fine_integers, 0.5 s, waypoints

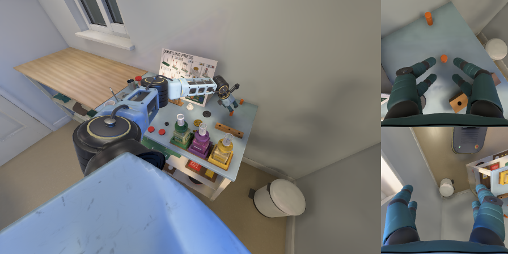R 343 -335 413, 0 0 -100, 0 100 0, 112, tips 19 -66 131, 19 66 131, -19 66 131, -19 -66 131. L 669 323 100, 53 -13 -84, -22 -98 1, 31, tips 18 24 132, 19 -23 131, -19 -24 131, -19 24 131. Base. Head 48 52. Camera 104 56 634, 41 46 -79, 74 -67 0
34320,-33528,41292,-11,31397,-19,11170,1857,-6591,13113,1857,6574,13120,-1857,6574,13120,-1857,-6576,13119,66892,32294,10025,29291,-3227,8676,3085,1840,2371,13160,1857,-2334,13149,-1857,-2371,13113,-1857,2374,13109,0,0,0,8373,9066

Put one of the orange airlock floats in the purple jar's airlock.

34295,-33538,41286,-10,31403,-1,11170,1857,-6583,13116,1857,6567,13123,-1857,6567,13123,-1857,-6567,13123,71952,31423,4782,29342,-2637,9205,3094,1832,2298,13175,1857,-2343,13145,-1857,-2382,13109,-1857,2395,13106,1,-6,0,8363,9066
